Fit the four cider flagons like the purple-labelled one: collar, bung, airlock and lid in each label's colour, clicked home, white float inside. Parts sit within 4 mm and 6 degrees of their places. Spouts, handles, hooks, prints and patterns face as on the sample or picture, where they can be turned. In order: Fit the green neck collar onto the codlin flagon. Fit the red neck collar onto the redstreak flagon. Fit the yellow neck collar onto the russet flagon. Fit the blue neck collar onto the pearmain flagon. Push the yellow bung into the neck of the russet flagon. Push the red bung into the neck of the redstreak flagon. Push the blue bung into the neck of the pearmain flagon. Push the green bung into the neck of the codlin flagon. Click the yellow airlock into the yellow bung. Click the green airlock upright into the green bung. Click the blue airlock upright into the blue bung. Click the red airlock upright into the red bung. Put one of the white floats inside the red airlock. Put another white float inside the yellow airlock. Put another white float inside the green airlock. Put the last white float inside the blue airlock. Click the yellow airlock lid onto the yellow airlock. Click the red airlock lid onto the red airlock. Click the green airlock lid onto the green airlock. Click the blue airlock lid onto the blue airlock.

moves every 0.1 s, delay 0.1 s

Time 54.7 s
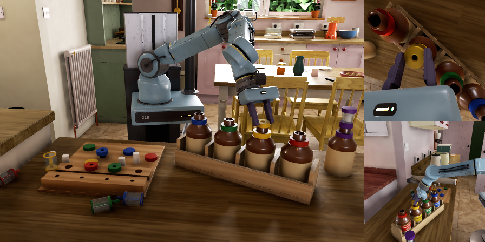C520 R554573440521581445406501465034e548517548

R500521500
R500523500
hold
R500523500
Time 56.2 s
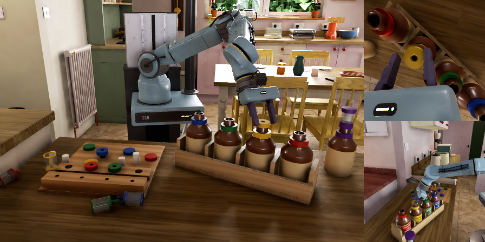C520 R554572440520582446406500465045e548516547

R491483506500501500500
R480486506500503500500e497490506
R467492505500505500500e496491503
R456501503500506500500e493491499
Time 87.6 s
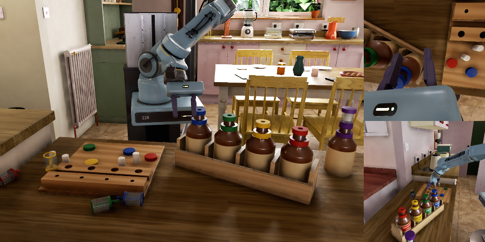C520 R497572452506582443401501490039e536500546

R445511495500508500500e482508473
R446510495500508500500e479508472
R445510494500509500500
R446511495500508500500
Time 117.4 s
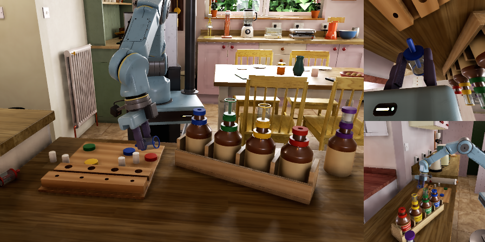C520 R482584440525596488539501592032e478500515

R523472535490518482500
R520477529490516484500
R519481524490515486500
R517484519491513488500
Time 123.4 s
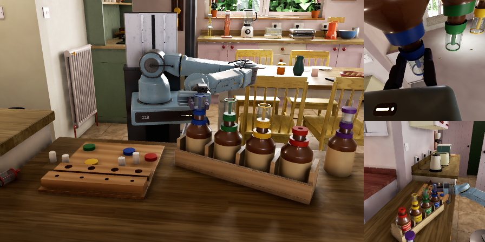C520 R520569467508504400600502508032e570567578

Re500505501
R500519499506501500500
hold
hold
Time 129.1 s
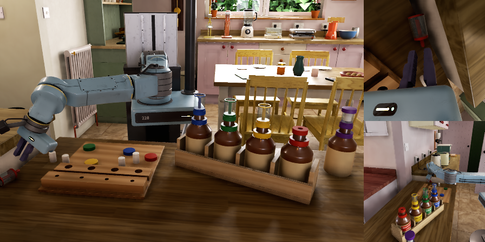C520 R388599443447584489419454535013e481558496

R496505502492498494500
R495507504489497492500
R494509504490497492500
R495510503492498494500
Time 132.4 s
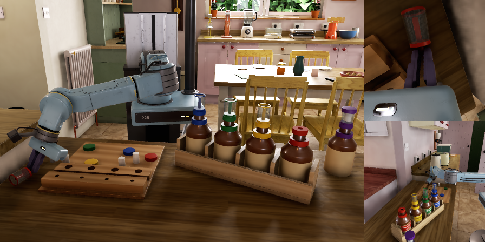C520 R395610442460587471412472538007e486556497

R500504500
hold
hold
hold
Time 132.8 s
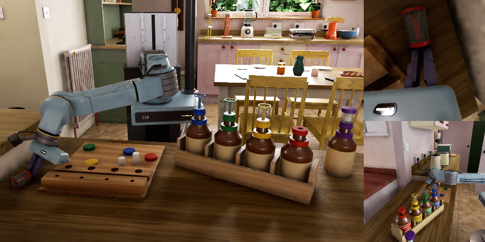C520 R395612442460587471412472538007e486558497

hold
R500501500
R500502500
R500500500
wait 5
R500500501500500500511
hold
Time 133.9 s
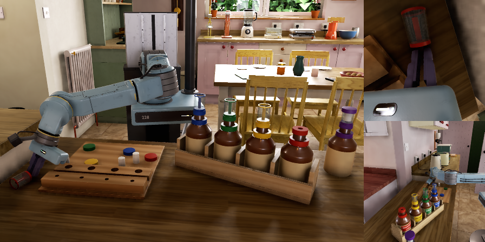C520 R395612442460587471412472538007e486558497

hold
hold
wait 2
R499499500
R499497500
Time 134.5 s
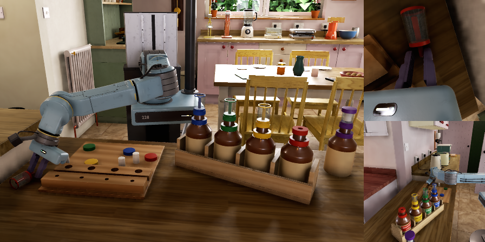C520 R395612442460587471412473538018e486558497

R498494501
R498488500501500499500
R497482497501500498521
R494481491501501495500
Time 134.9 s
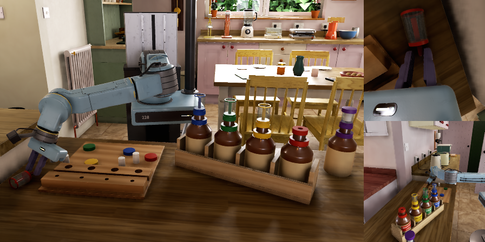C520 R395609442461587471412473538018e485555497

R490481485501501492500
R488488483501501491500
R489495483501501491500
R493502489501501494500
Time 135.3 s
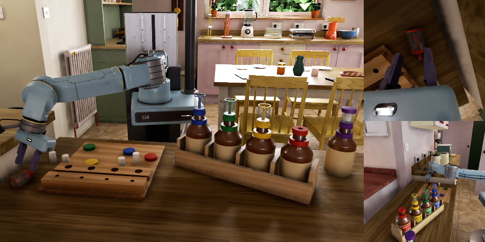C520 R391602437469591473410481539039e473549496

R497504496
R500504499500500499500
hold
R500500500
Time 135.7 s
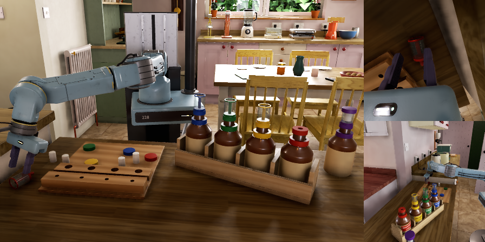C520 R389603434474593474409486540039e466550496

hold
R500500500
R499503500
R499506500500501500500
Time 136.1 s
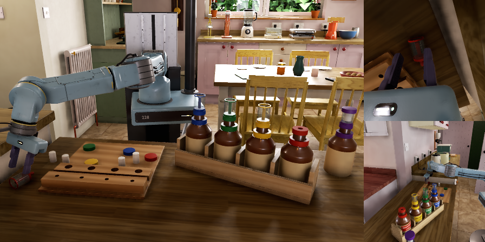C520 R389603434475593474409486540039e466550496

R498511501500502500500
R497515501500502500500
R497517501
R498516501
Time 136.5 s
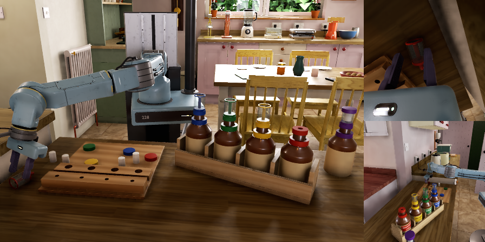C520 R388607434474593475410486542039e466553496

R499512501e501512500
R499507500500500500487e500508500
R500504500
R501501500
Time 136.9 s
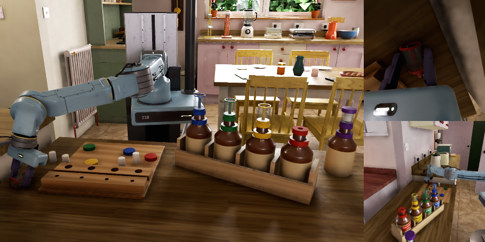C520 R388613434474593475410486542038e465557496

hold
hold
R501501499
R501501499500500500490
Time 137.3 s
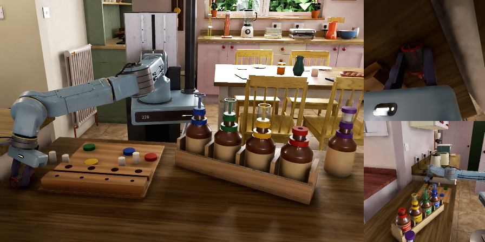C520 R388613434474593475410486542032e465557496

hold
hold
hold
hold
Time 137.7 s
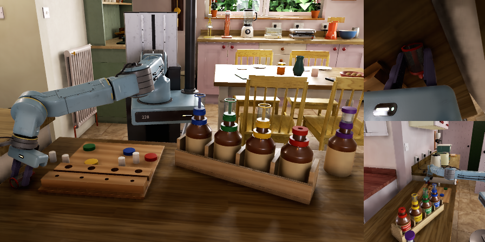C520 R388613434474593475410486542032e465557496

R500497500
R501491500
R503482499
R506475499499500501500
R514470500498499501500
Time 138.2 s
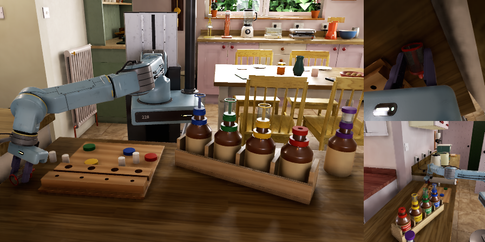C520 R389609434474593475410486542032e466554496

R523468501496498502500
R532466501494498503500e541479505
R537466502492497503500e547481508
R540466503492497503500e547478511
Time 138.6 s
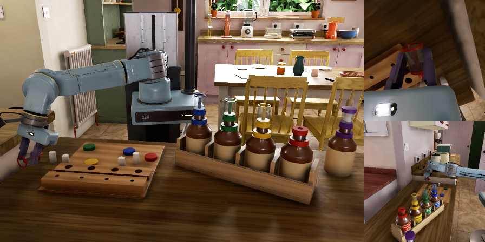C520 R398595434472591468410486541032e479545497

R541466503492497504500e547478514
R540468503492497504500e545479517
R540468503491497503500e542482518
R542468503491497503500e543485521
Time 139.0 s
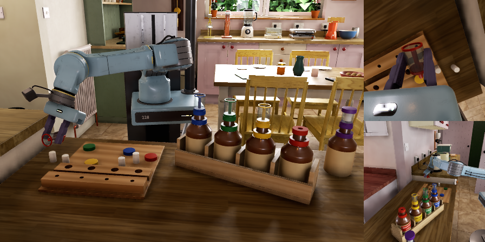C520 R416580436469584455408486538032e499535503

R544470503491497504500e543488523
R545472503490496503500e541490524
R544473503490496503500
R545473503490497503500
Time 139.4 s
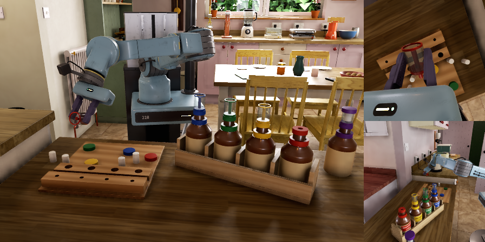C520 R435567437468575442407487535032e518529513

R546474503490497503500
R547475504490496503500e536502529
R548477504490496503500e536507530
R549479503489496503500e534510530
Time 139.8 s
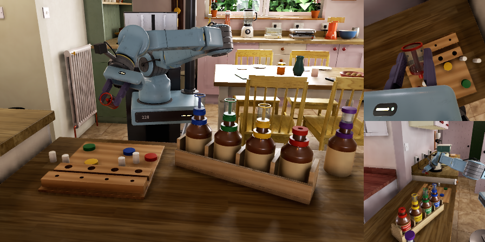C520 R455555439468564430406488532032e535528525

R549481503489496502500e532513530
R550482504489496502500
R550483504489496503500
R550485504488496502500
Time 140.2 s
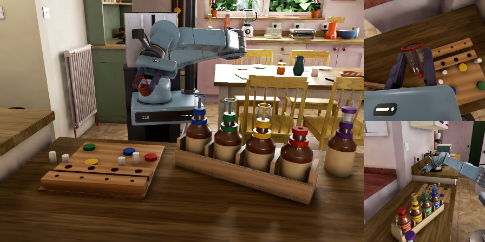C520 R477546440471550419405490528032e549533538

R551488505488496502500
R552490505488496502500e522529529
R553491505488496502500e520534528
R553493504488496501500
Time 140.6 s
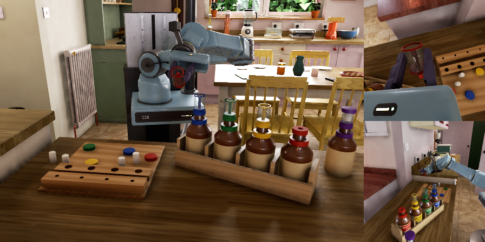C520 R499541443475534410403491524032e560542552

R552494505488496501500
R552497505488496501500
R554500506488496501500
R553502506488496501500e507535522
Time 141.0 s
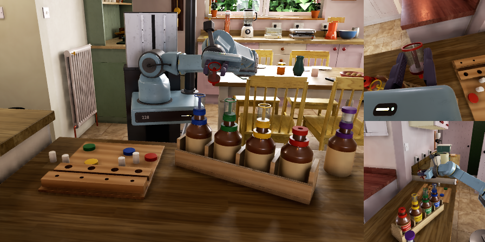C520 R520538444479519404402494520032e566555564

R553504506488495501500
R553506505488495501500
R552506506488496501500
R552510506488496500500e503509519
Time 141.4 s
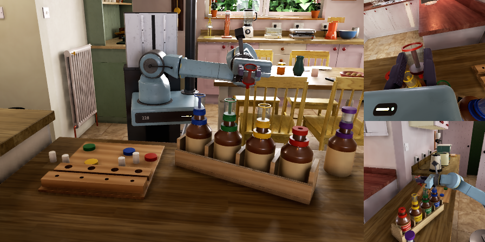C520 R543540447485502401401496515032e569568573

R551512506488496500500e503501517
R549514506488496500500
R549516506489496500500e501505506
R548516506489496499500e499510503
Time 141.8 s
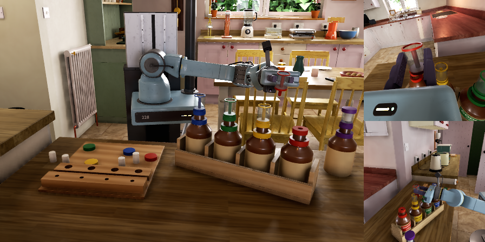C520 R568545450491482402400498509032e570569580

R543514506490496499500e498511499
R532511504493497500500
R520507502495498500500
R509503501
